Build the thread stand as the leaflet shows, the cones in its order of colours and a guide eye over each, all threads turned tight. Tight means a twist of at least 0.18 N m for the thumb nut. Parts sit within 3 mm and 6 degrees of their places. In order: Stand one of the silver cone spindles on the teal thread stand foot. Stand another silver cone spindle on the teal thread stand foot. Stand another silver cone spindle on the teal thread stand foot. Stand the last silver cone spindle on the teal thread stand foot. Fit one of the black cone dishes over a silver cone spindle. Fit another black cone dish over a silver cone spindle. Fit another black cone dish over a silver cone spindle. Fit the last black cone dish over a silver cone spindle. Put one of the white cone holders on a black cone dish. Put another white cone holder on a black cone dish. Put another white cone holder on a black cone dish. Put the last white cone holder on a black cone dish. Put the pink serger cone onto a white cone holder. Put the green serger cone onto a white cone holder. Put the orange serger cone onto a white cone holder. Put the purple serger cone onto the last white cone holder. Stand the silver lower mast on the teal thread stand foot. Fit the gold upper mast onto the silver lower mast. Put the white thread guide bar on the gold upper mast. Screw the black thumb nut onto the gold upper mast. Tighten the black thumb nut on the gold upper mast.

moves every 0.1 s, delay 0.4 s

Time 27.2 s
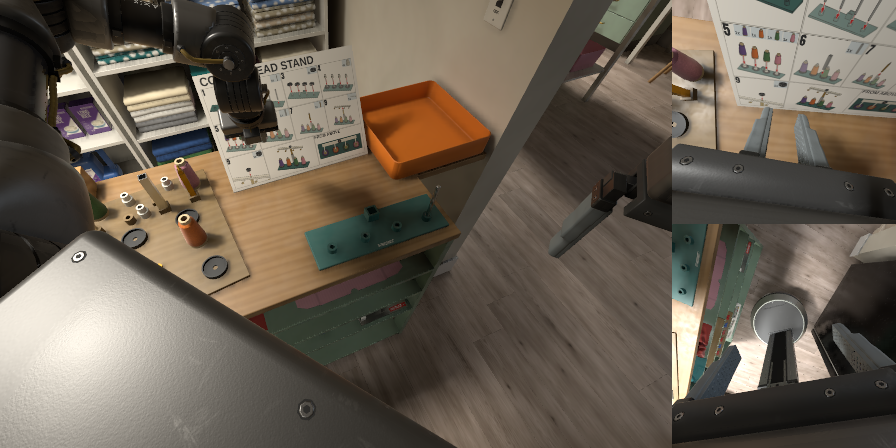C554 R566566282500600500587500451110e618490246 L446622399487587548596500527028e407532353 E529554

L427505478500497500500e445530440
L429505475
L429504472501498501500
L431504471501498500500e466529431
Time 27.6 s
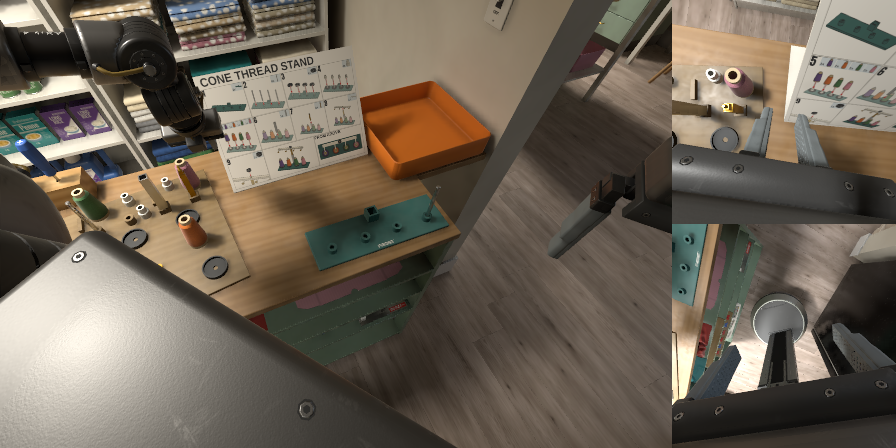C554 R566567282500600500587500451110e618490247 L418623394486587547596500529028e380542337 E529554

L432504468500497500500e473522433
L432505465e479518433
L434505464500498501500e485519435
L440505464500498501500e491517442
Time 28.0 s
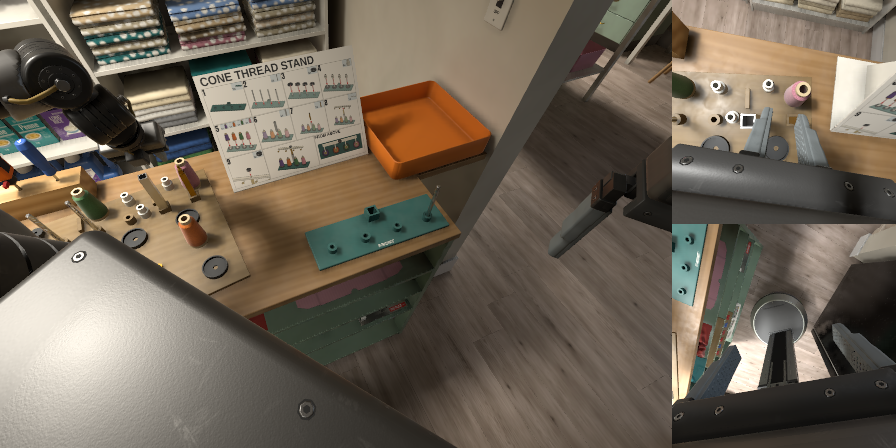C554 R566566282500600500587500451110e618490246 L390625384484587547595500532028e361554312 E529554

L448505468501498500500e496513452
L460506474e498509462
L473506482500499500500e499506474
L484504489
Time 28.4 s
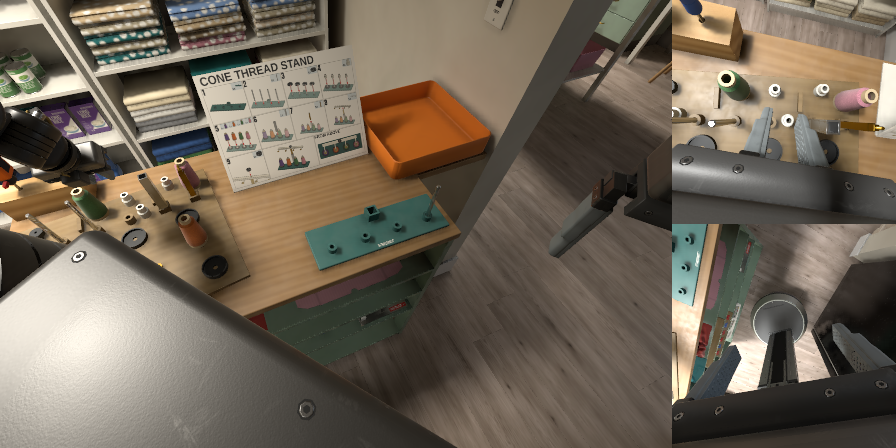C554 R566566282500600500587500451110e618490246 L364627371483587546594500534028e352563286 E529554

L493502495
hold
hold
hold
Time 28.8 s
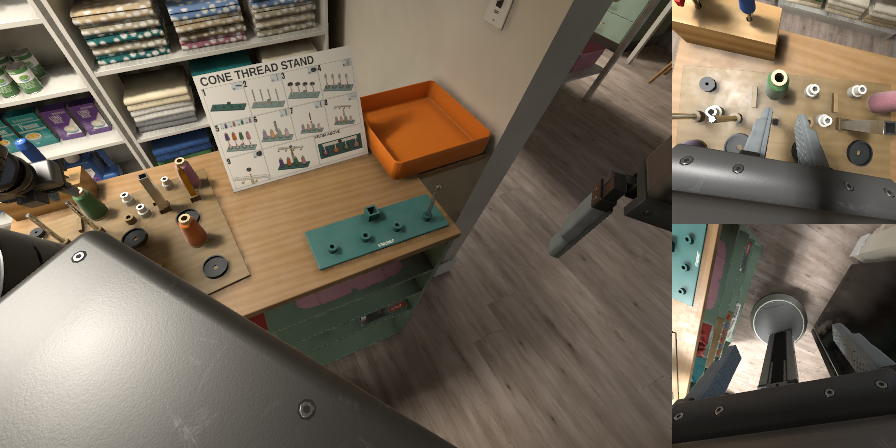C554 R566566282500600500587500451110e618490247 L350629362483587546593499536028e351567271 E529554

L501511500
L501522500
L500531500e503514498
L500531500501500501500e504516498
L500526500e503513498
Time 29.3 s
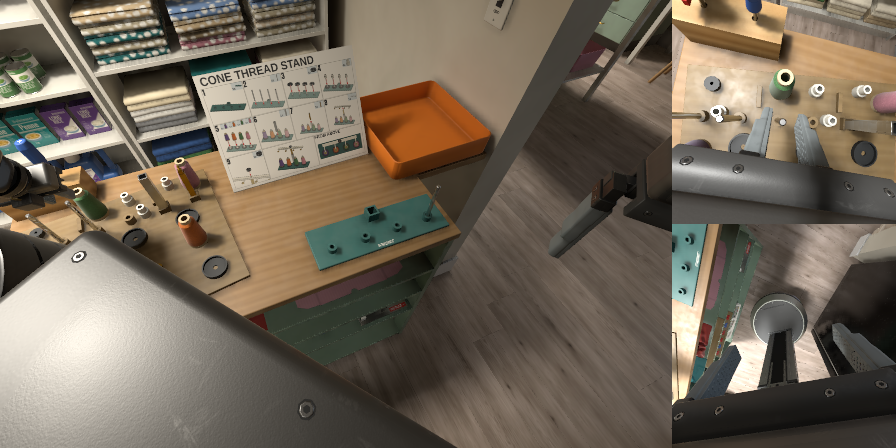C554 R566566282500600500587500451110e618490246 L348629361483587546593500536028e351567269 E529554

L500518499e502508499
L501509499e501504499
Le501503500
L500500500
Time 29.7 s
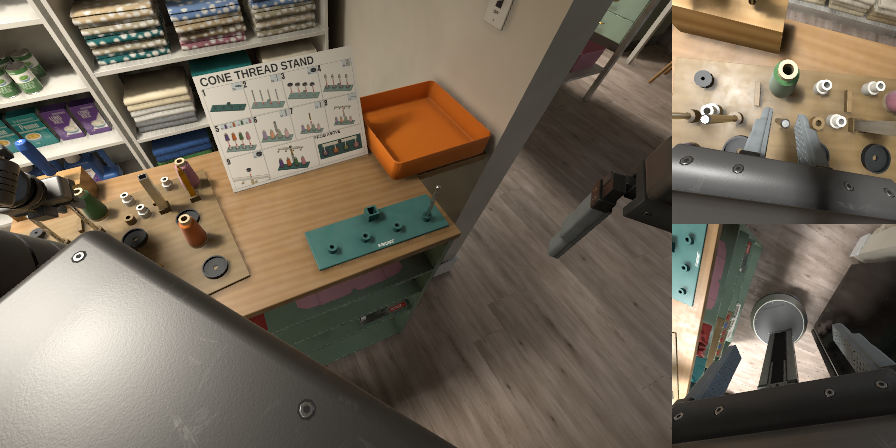C554 R566566282500600500587500451110e618490247 L349640361482587546593500536028e352571269 E529554

L500500500500500500472
hold
hold
hold
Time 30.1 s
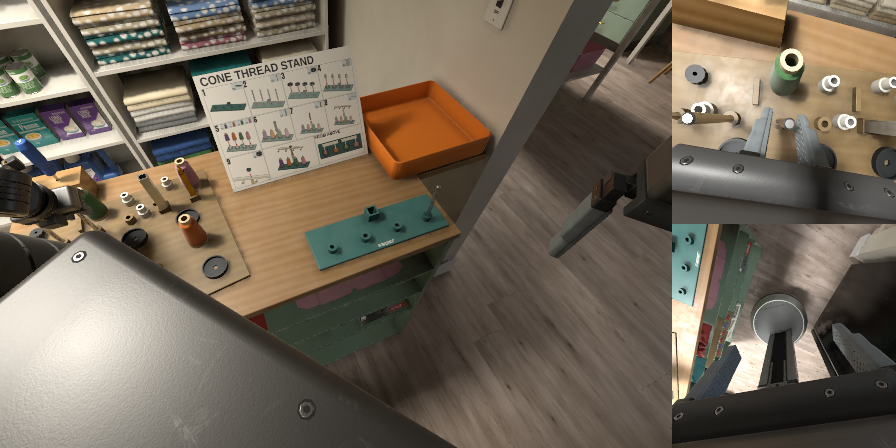C554 R566566282500600500587500451110e618490247 L349644361482586547593500536028e352573268 E529554

L500499500
hold
hold
hold
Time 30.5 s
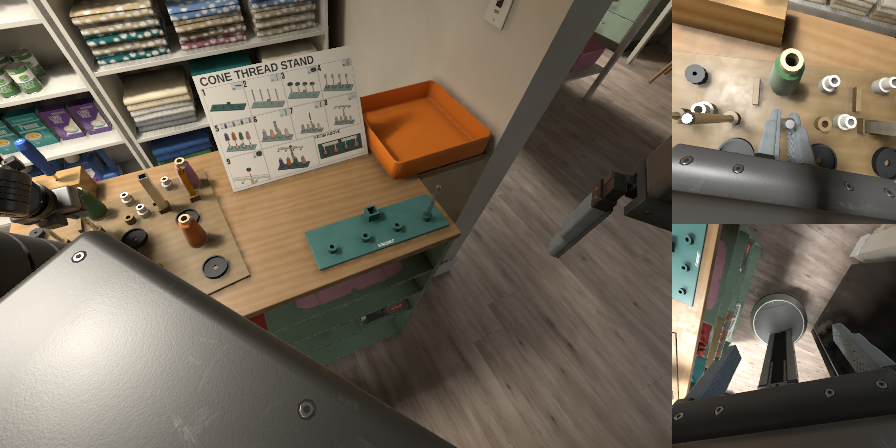C554 R566566282500600500587500451110e618490246 L349644361482586547593500536010e352573268 E529554

L500490500
L501480500
L505471501
L511469502e498488507
L525472505e498489512
L539478509500501500500e499491520
L555486512499502500500
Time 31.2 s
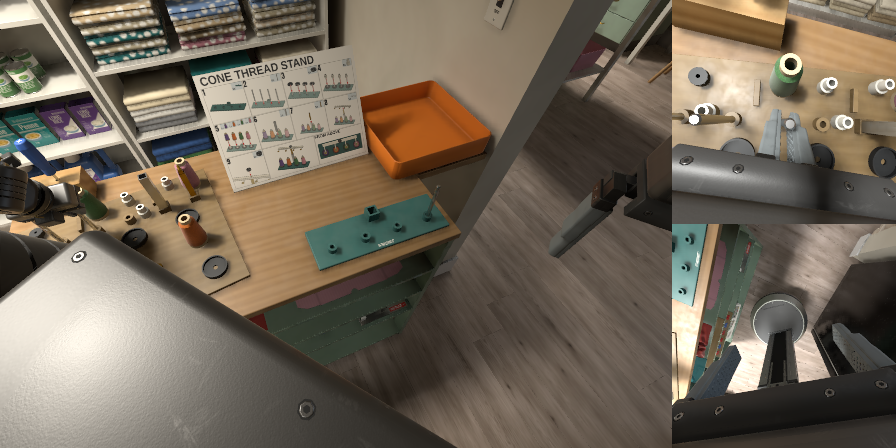C554 R566566282500600500587500451110e618490246 L349641361482586547593500536009e352572268 E529554

L565492514499503500500e501476545
L572498513
L573501511500502499500
L574501510500502499500
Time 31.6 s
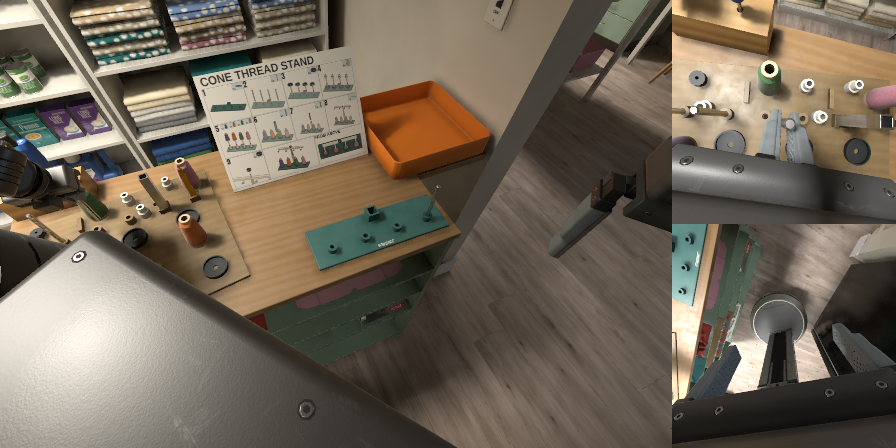C554 R566566282500600500587500451110e618490247 L357631363482586547593500536009e351567272 E529554

L572501510500503499500
L572501509499503500500
L574501508
L574501506500502500500e561480582
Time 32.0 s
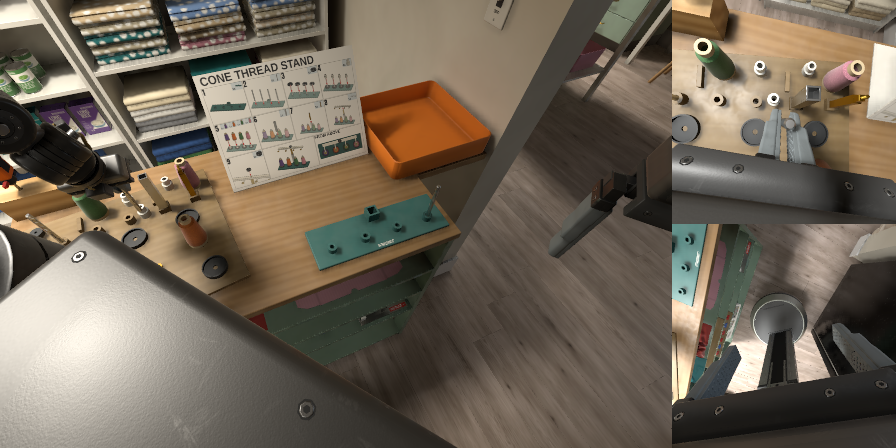C554 R566566282500600500587500451110e618490246 L383629368483586547594500533009e353558292 E529554

L574501505500502500500e572477576
L575500504500503500500e583471570
L574500502e593469561
L574500501500502500500e598470549
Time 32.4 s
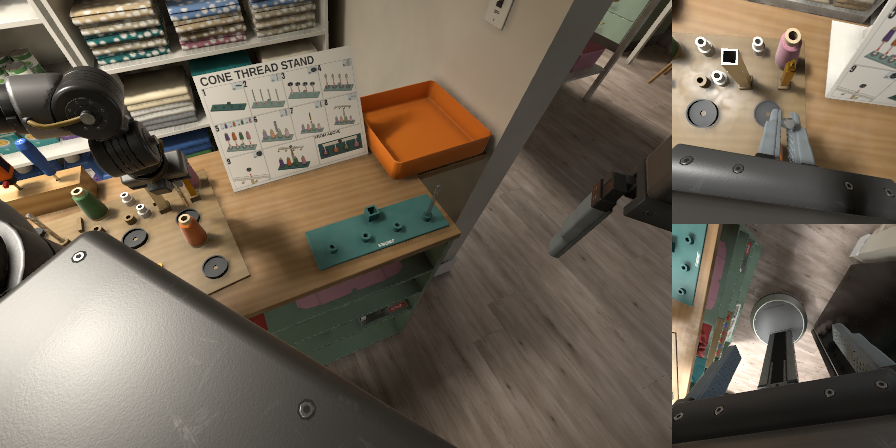C554 R566566282500600500587500451110e618490247 L411629371485587548595500530009e367551322 E529554

L574500500500502500500e598473536
L574500499500503500500e594478524
L573500498e587486514
L573501496500502500500e583492506
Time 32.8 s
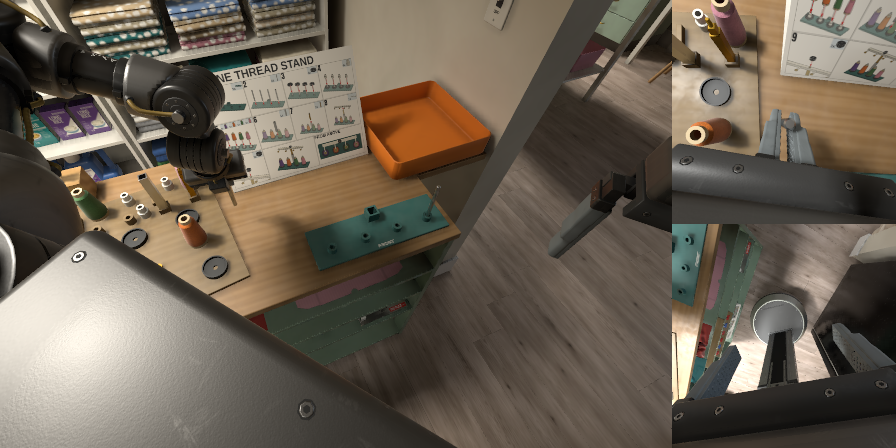C554 R566566282500600500587500451110e618490246 L439630373487587548596500527009e397541349 E529554

L573501495500502500500e581490498
L574500494500503499500e579491491
L573500493500503499500e569495488
L573500492500503499500
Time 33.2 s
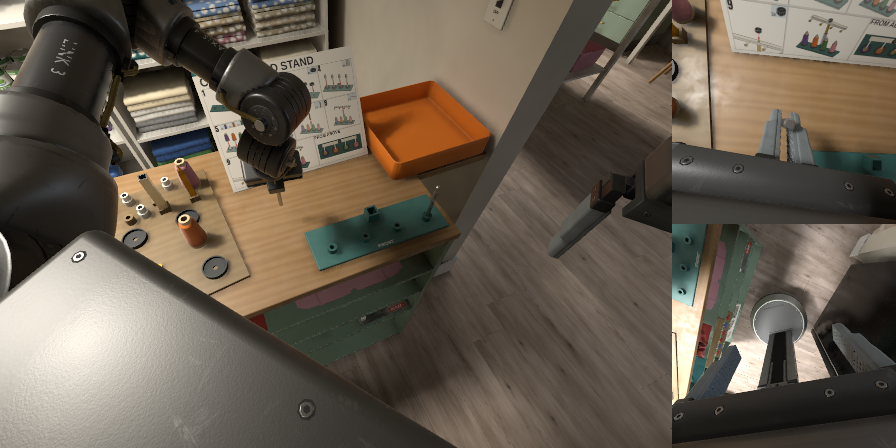C554 R566567282500600500587500451110e617490247 L467631373488587548597500524009e434533360 E529554

L573501491500503500500
L572502490
L568505490501502500500
L559509490501502499500
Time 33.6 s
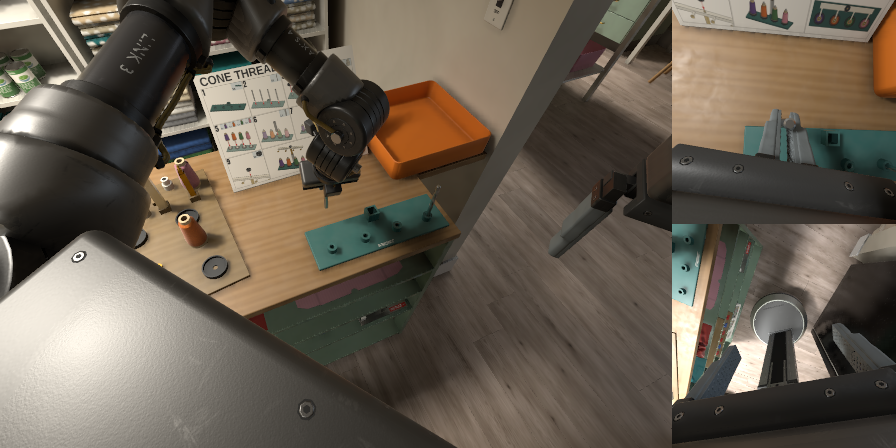C554 R566566282500600500587500451110e617490246 L495631371489587549598500521009e464530358 E529554

L548513491e538515480
L529515494e525513486
L514514498500501500500
L503510500
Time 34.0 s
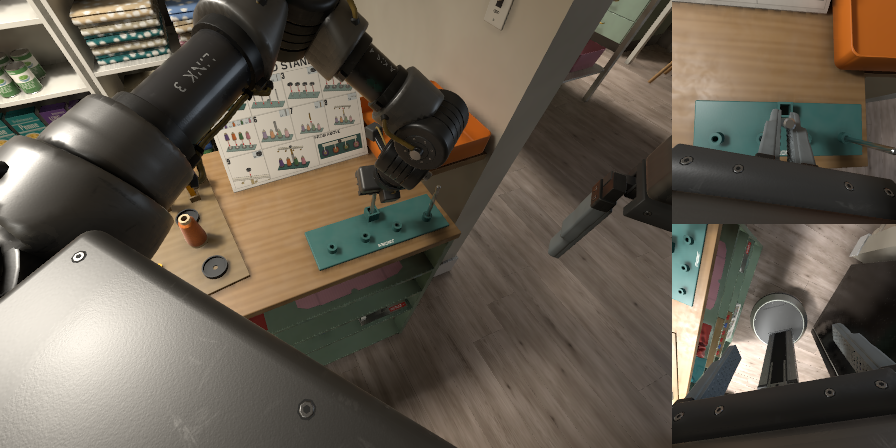C554 R566566282500600500587500451110e617490246 L520632368490587549598501519009e487534350 E529554

hold
hold
hold
hold
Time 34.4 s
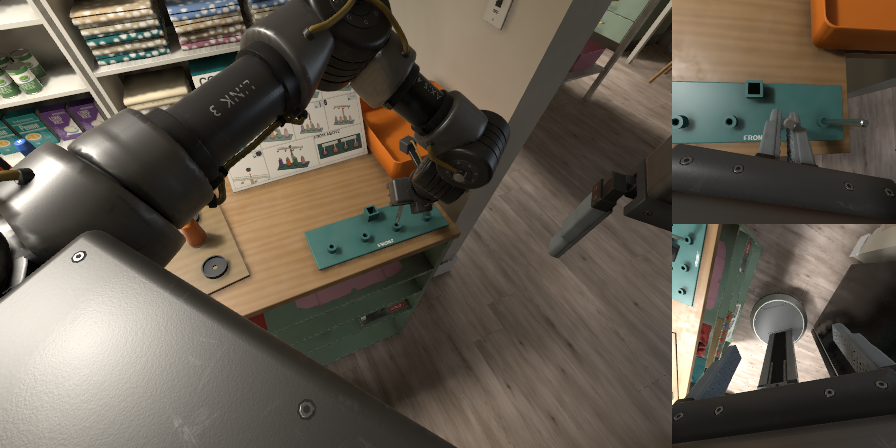C554 R566566282500600500587500451110e617490247 L536637365491586549599500517009e498539344 E529554

L500501500
L500503500
L500505500
L500506500
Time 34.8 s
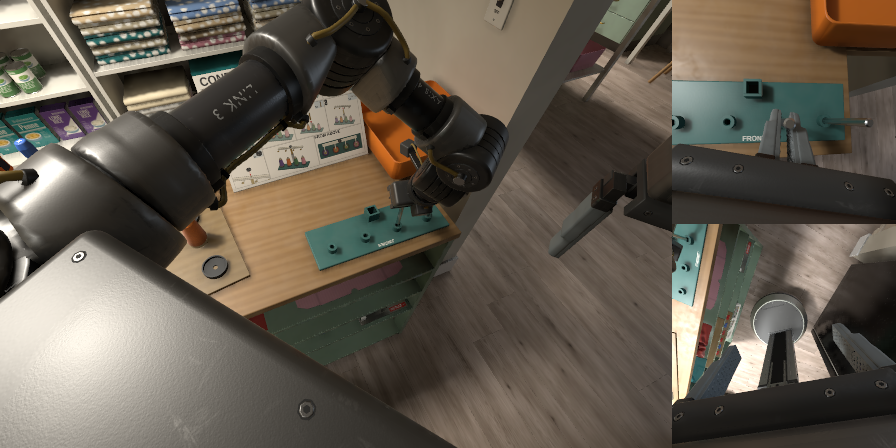C554 R566566282500600500587500451110e617490246 L537638365491587549599500516009e498540344 E529554

L500506499
L500506499
L500506499
L500507500
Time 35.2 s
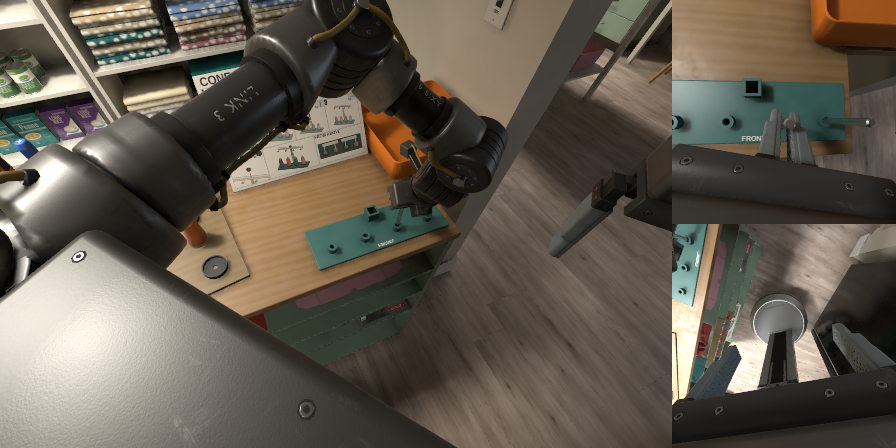C554 R566566282500600500587500451110e618490246 L537639365491587549599500516009e499541344 E529554

L500506500
L500506500
L500504500
hold
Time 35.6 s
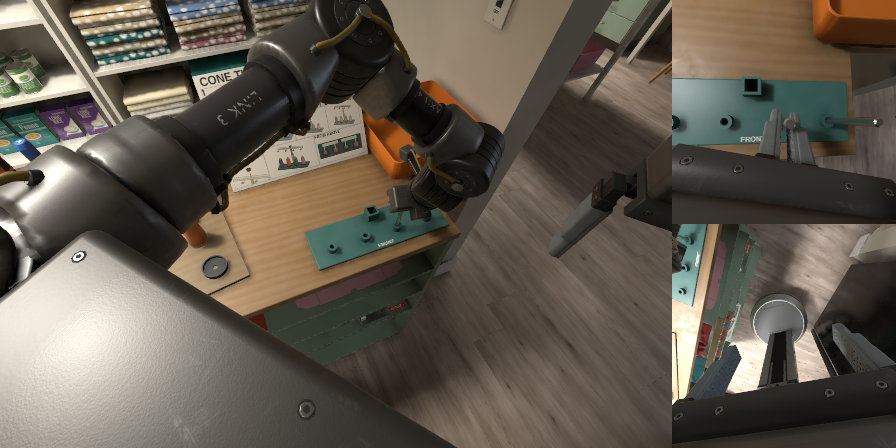C554 R566566282500600500587500451110e617490246 L537642365491586549599500517009e499543344 E529554

hold
L500500500501500499513
hold
L500500500500500500500
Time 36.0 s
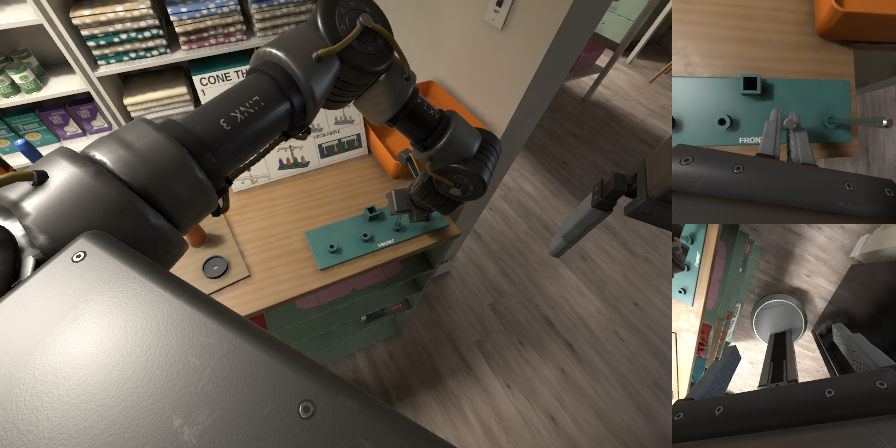C554 R566566282500600500587500451110e617490246 L537644365491587549599501516009e499545344 E529554

hold
L500498499
L500487499
L499473500
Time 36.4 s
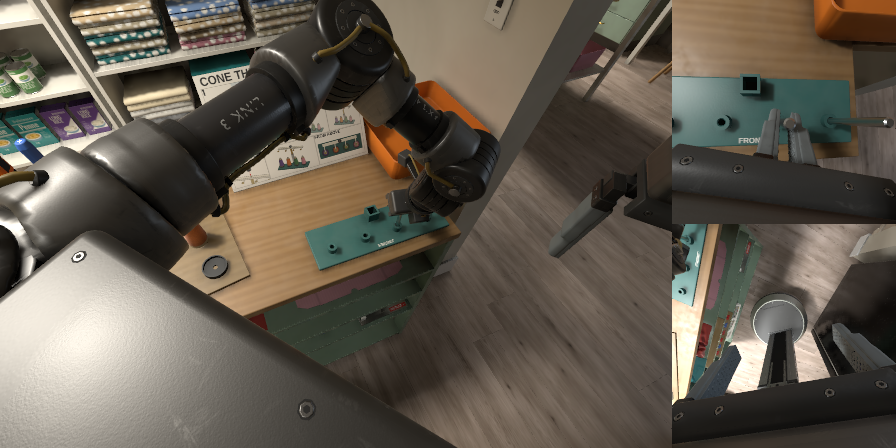C554 R566566282500600500587500451110e618490247 L537644365492586550599500516019e499545344 E529554

L499460501
L496454502e491461500
L490455505e488455499
L478461511500499500506e479458503
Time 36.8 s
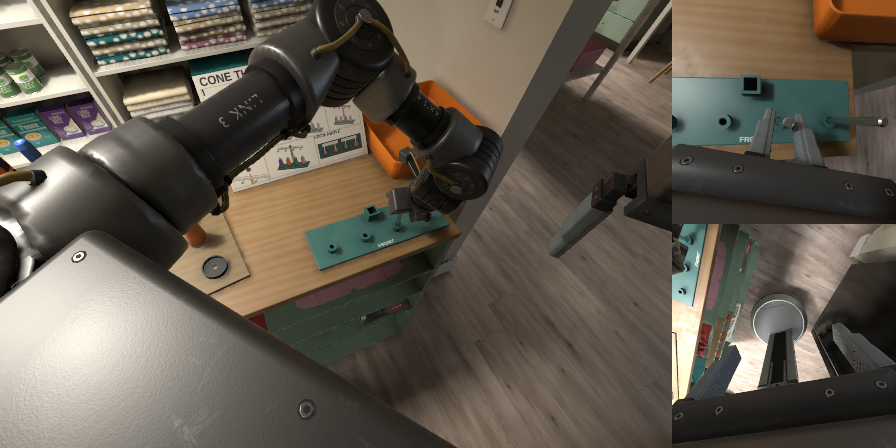C554 R566566282500600500587500451110e617490246 L537642365492586550599500516022e499544344 E529554

L464470518e465467511
L450479524e453477518
L438489528500498500500e443485522
L432496529e438492522
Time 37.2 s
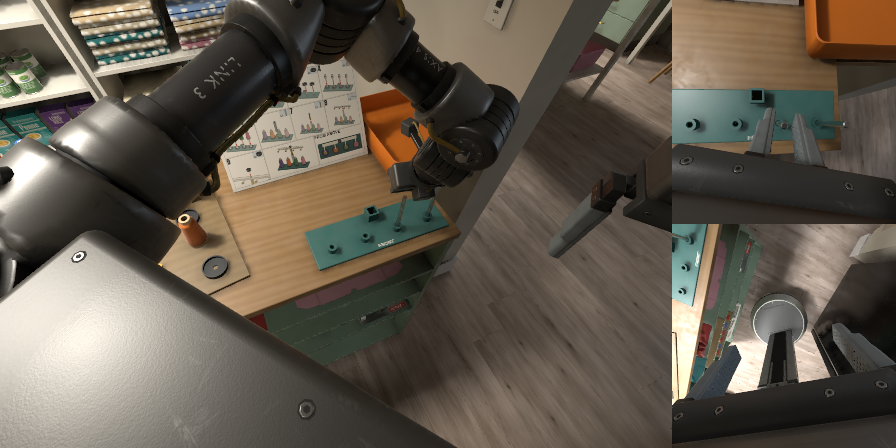C554 R566566282500600500587500451110e617490247 L534625367492586550599500516022e495530344 E529554

L430501528499498500500e435497519
L430502526499498501500
L428503522500497501500
L427503519500497500500e424509508
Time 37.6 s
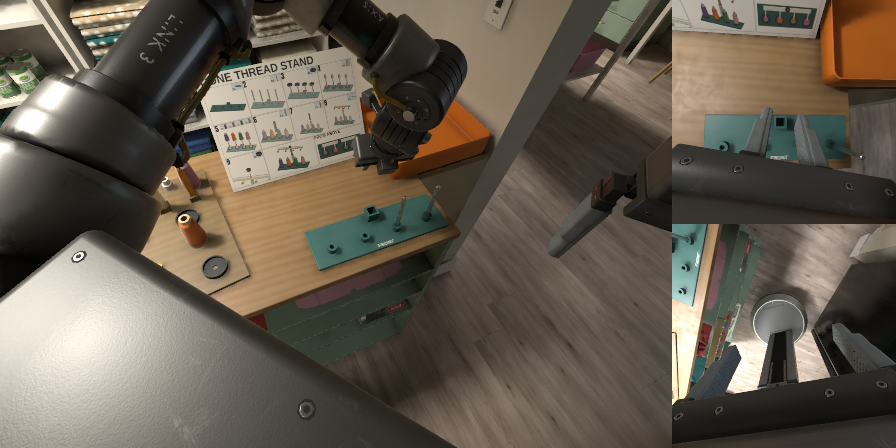C554 R566566282500600500587500451110e618490246 L515618376491586550598499518028e479520350 E529554

L425503517e418514503
L424504515500498500500
L425504511500498500500e417521490
L425503508500498500500e417522482
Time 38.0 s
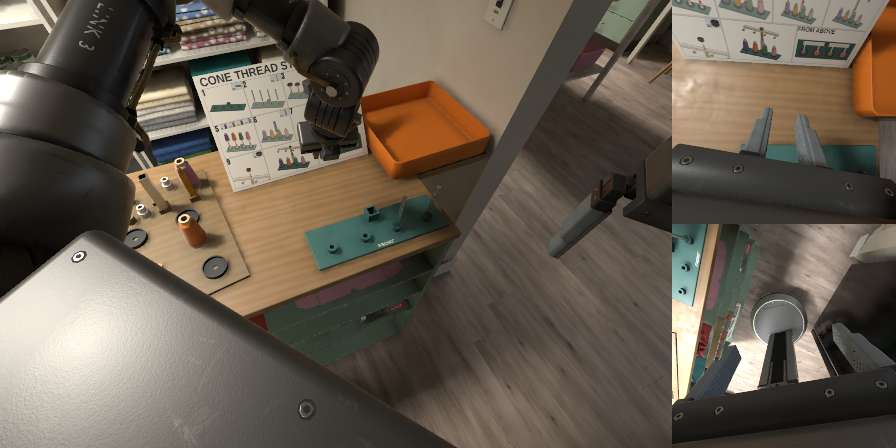C554 R566566282500600500587500451110e617490247 L488619385489587549598500521028e453519357 E529554

L425503504500498500500e418523474
L425503501500497500500e419528466
L425503497
L424504495500497501500
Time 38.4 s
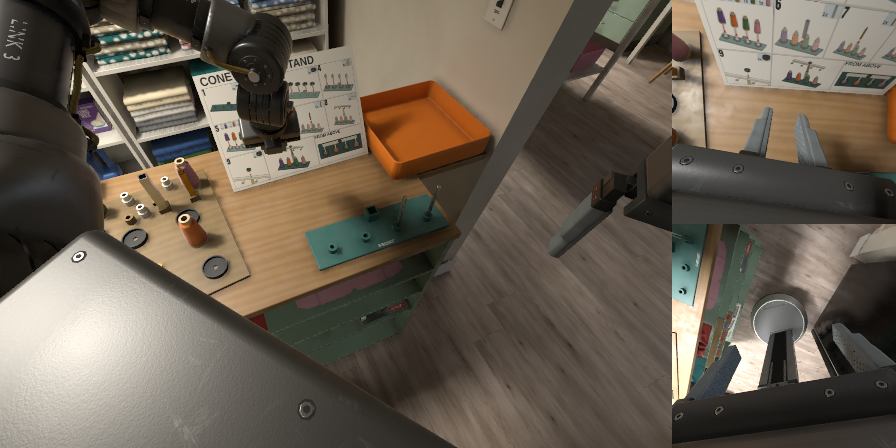C554 R566566282500600500587500451110e618490246 L459620390489587548597500524028e422525356 E529554

L425503492
L427503488501498500500
L427504484501498500500
L427504481500497500500e456537435
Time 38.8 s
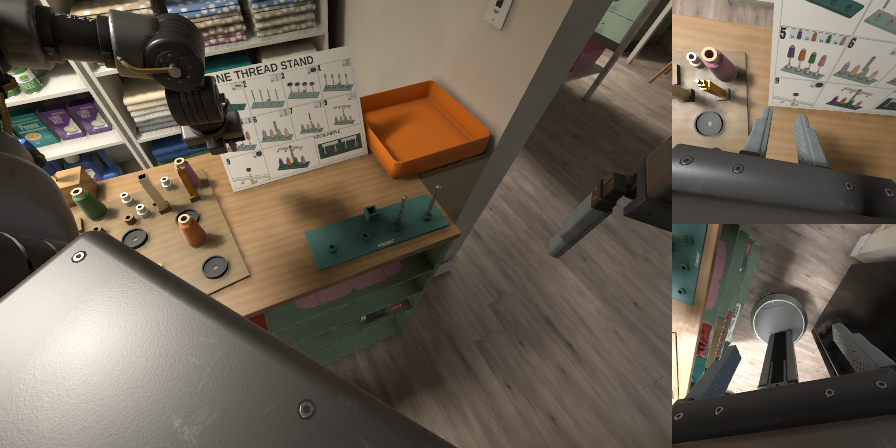C554 R566566282500600500587500451110e618490246 L430621391487587548596500526028e390535343 E529554

L427504478500497500500e464529433
L427503475500497501500e471519434
L429503473e477514435
L431503471501498501500e483515437
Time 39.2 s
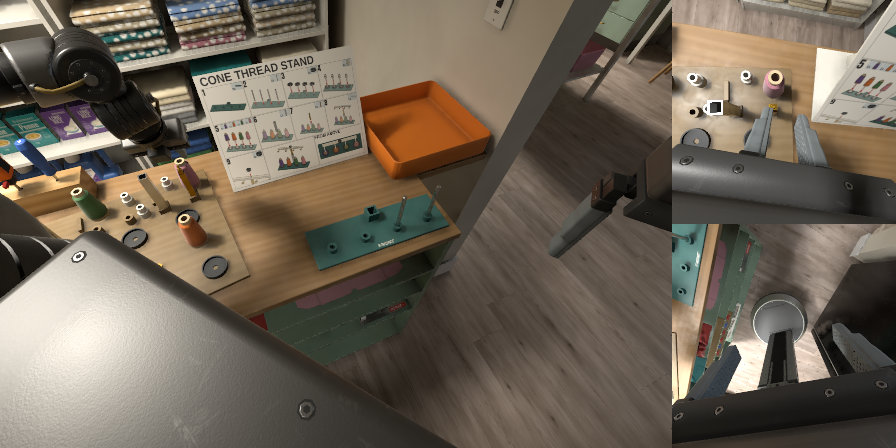C554 R566566282500600500587500451110e618490246 L402623386486587548596499529028e366549321 E529554

L432503468501498500500e488516438
L433504465500498500500e493516443
L435505463500498500500e496512446
L440506463500498501500e499510453
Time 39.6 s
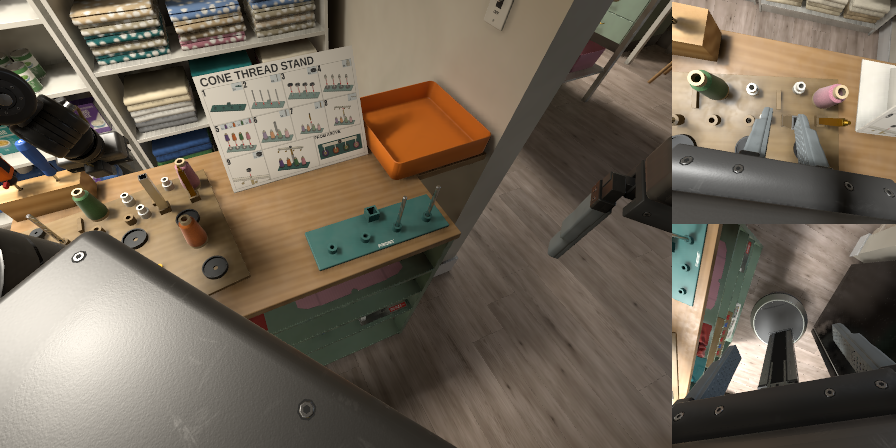C554 R566566282500600500587500451110e618490246 L374625376484587547595500532028e354559295 E529554

L447506466501498501500
L457506471
L470507479500499500500
L481506487
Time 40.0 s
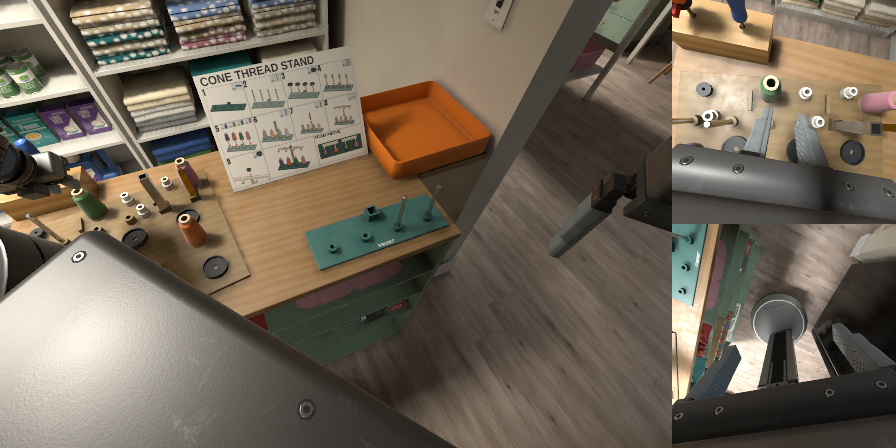C554 R566566282500600500587500451110e618490247 L349626363484587547594499534028e351564273 E529554

L492504495
hold
L500500500
hold
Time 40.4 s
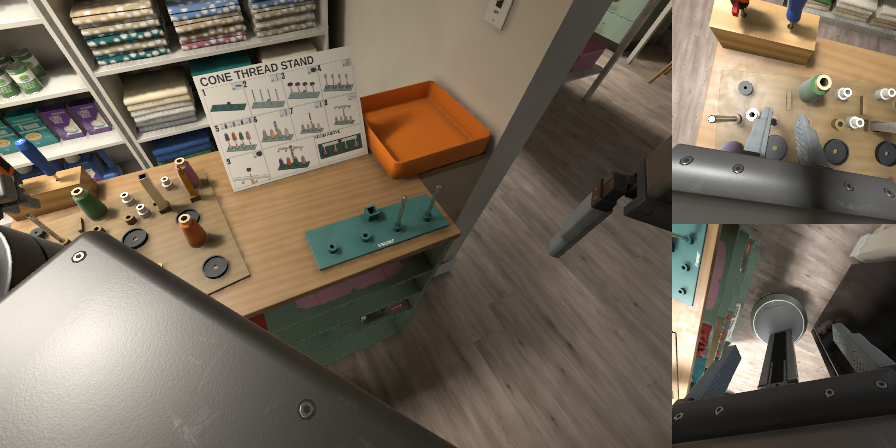C554 R566566282500600500587500451110e618490247 L334629353482587547593500536028e351566260 E529554

hold
L501507500
L501518500e502511499
L500528500500499500500e504518499
L500532500
L500528499
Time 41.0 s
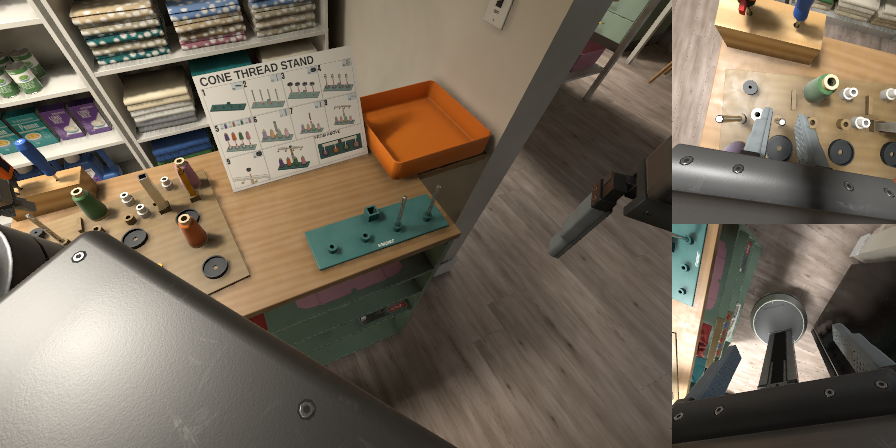C554 R566566282500600500587500451110e618490247 L332629352482587547593500536028e351566259 E529554

L500521499
L500512499
hold
L501501500
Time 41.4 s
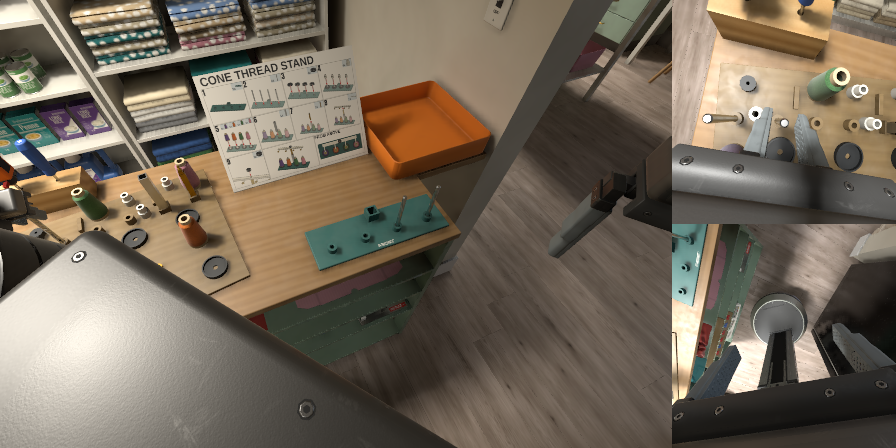C554 R566566282500600500587500451110e618490247 L332638352482587547593500537028e352571259 E529554

L501500500500500500472
hold
hold
hold
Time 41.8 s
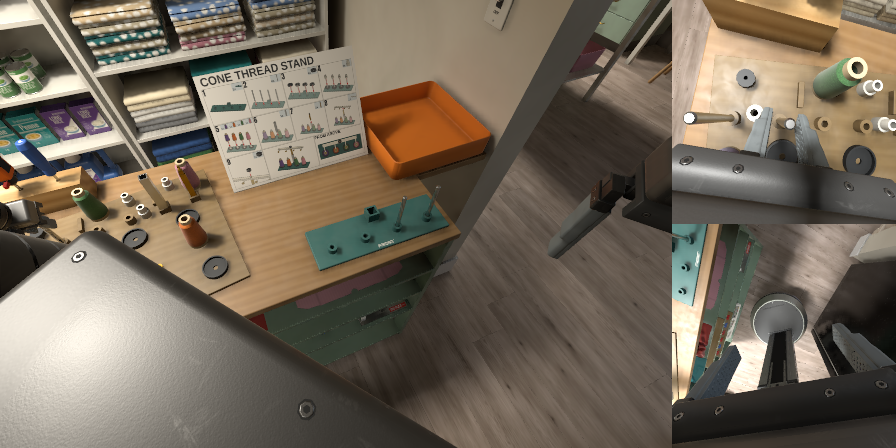C554 R566567282500600500587500451110e618490247 L332645352482587546593500537028e353574259 E529554

hold
hold
L500490500
L501480500
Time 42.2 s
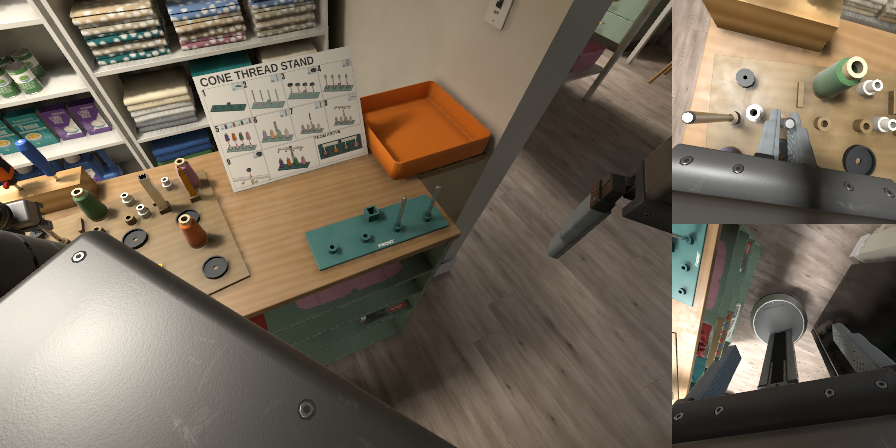C554 R566567282500600500587500451110e618490247 L332645352482587546593500537010e353574259 E529554

L504471502e497489500
L510469504
L523472510500501500500
L538478517500502500500
L553486523500502500500e498494526
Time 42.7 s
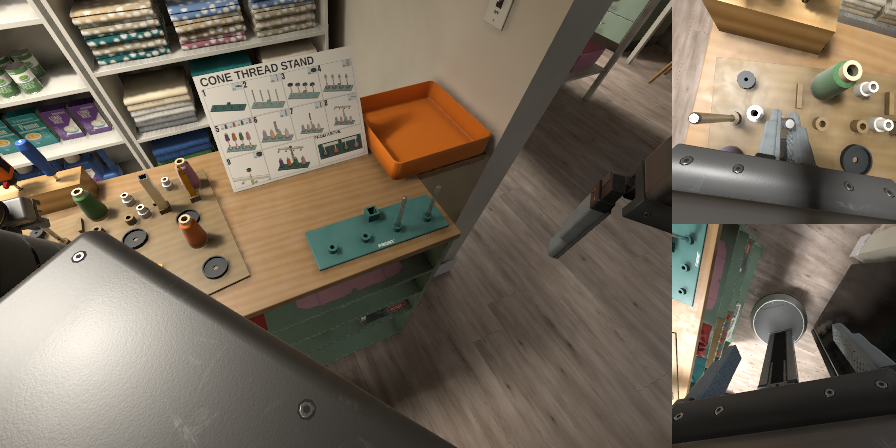C554 R566567282500600500587500451110e618490247 L332641352482587546593500537009e352572259 E529554

L562492525500502500500e499496534
L567497525500502500500e500496540
L570500523500503500500e502491547
L571500520e505486554
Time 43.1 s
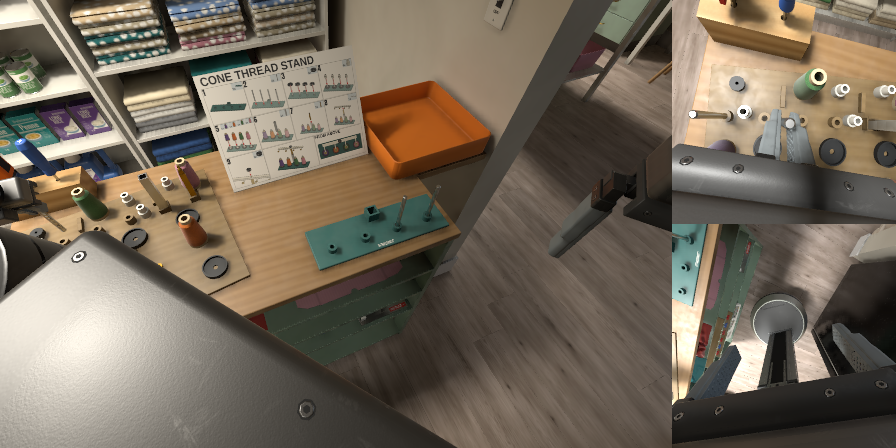C554 R566566282500600500587500451110e618490247 L338632354482587547593500536009e351567262 E529554

L571500518500503500500e508476560
L572501516499503500500e513471568
L573502514499503499500e522474572
L573501512499502499500
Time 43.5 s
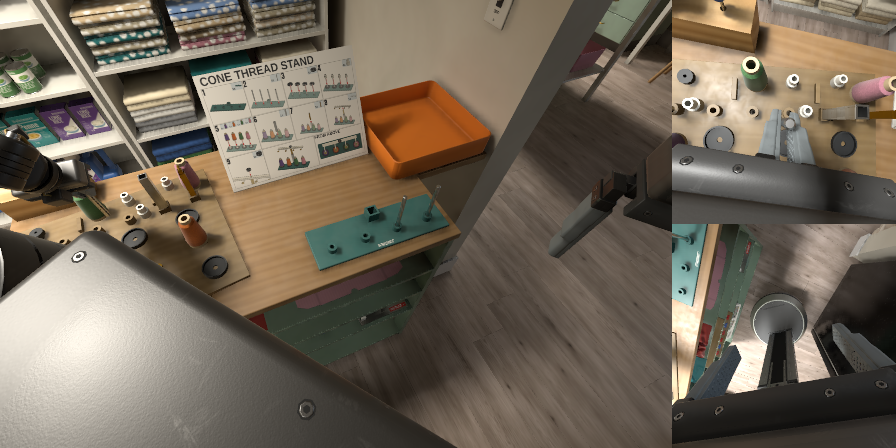C554 R566566282500600500587500451110e618490246 L362629363483586547594500534009e351565276 E529554

L573501510500502499500
L573501506500502500500
L574501504500503500500e561481576
L574500502e572479573
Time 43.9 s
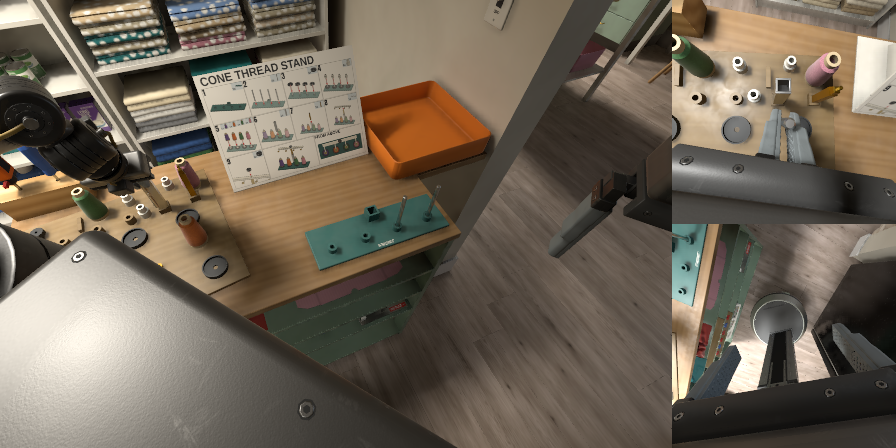C554 R566566282500600500587500451110e618490247 L392629371485587548595500530009e356556302 E529554

L573500501500502500500e582474566
L574501497500502500500e592471558
L574500495500503500500e598469547
L573499492e601470534
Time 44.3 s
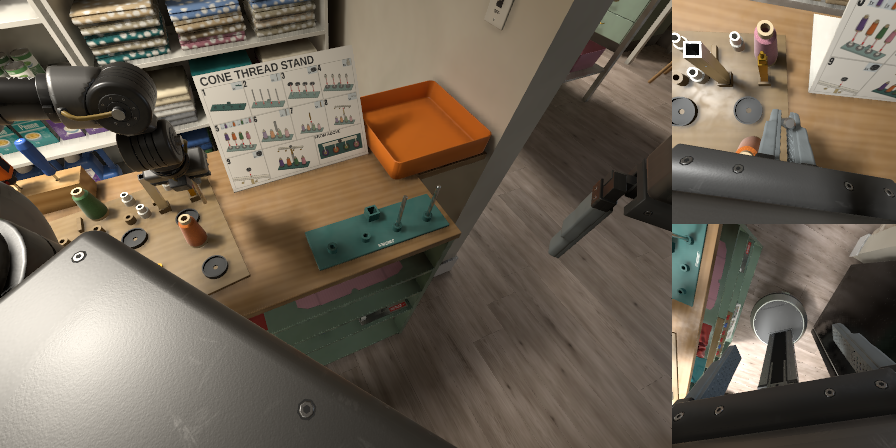C554 R566566282500600500587500451110e618490246 L421630374487587548596500527009e374549331 E529554

L573499490500502500500e599476523
L572500487500502500500e595485513
L572502485500503500500e592485503
L571503483e588489495
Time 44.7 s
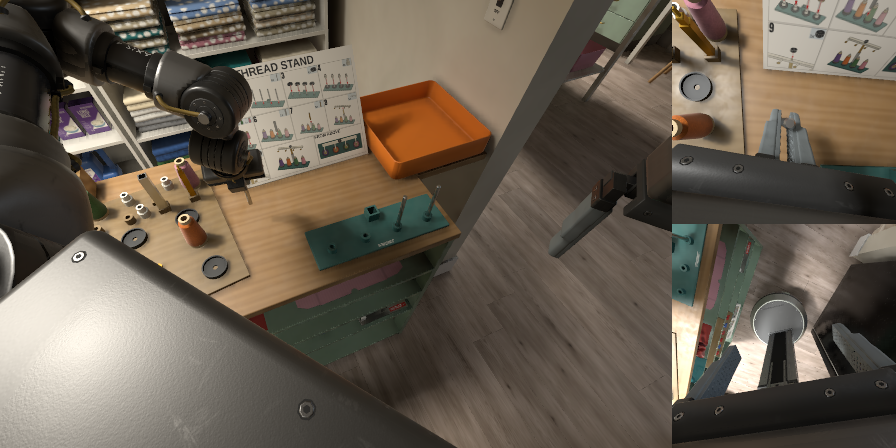C554 R566566282500600500587500451110e617490246 L448630373488586549597500524009e408538354 E529554

L570503482500502500500e581496489
L569504479500502499500e575499483
L565506479500503499500e571497477
L558509480e561501477
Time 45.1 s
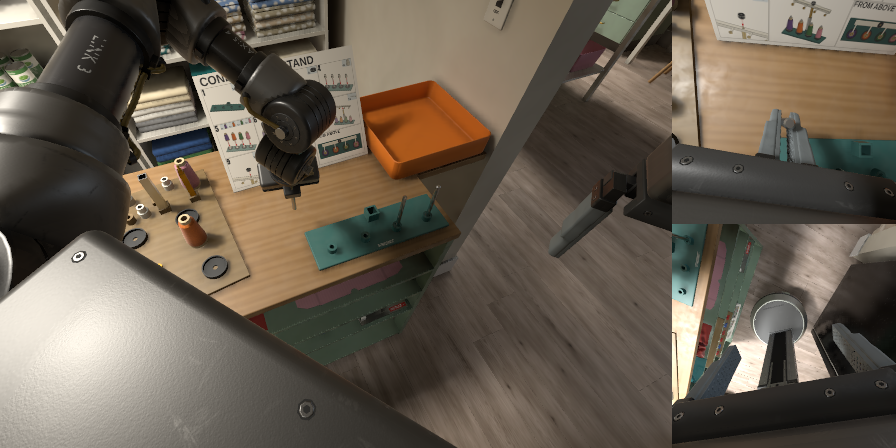C554 R566566282500600500587500451110e617490246 L476631369489587549598500521009e446531360 E529554

L546511483500502500500e546507481
L530513488
L515513494
L505508499
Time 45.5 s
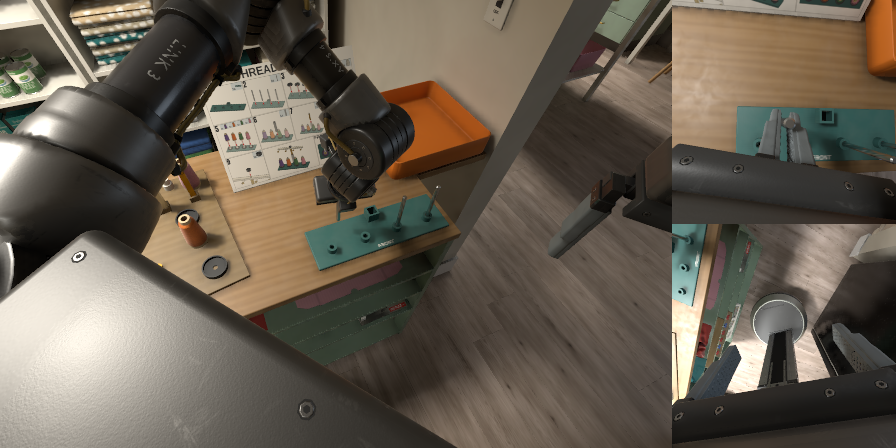C554 R566566282500600500587500451110e617490247 L503633362491587549598500518009e476530354 E529554

hold
hold
hold
hold
